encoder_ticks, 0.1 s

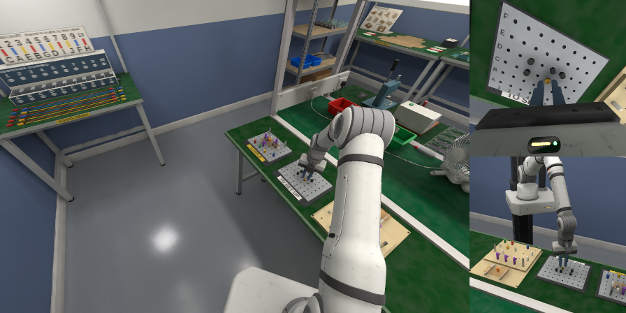R joints -2 55 85 0 40 13, 673 20 799, -1 0 -100, -19 -98 0, 16. Torso joints 518. Base. Camera 0 175 1551, 66 22 -72, 31 -95 0
2027,2678,3018,2049,2500,2192,16,518,0,0,2048

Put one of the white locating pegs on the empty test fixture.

2037,2652,3043,2049,2502,2181,16,518,0,0,2048
